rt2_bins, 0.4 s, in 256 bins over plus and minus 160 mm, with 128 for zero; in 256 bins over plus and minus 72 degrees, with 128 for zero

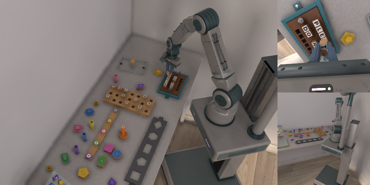R 208 -400 108, 0 0 -100, 57 -82 0, 18. Base. Camera 772 821 1413, -19 -63 -75, -97 24 5

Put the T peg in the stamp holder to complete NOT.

0 85 116 116 128 128 155 255 128 128 128
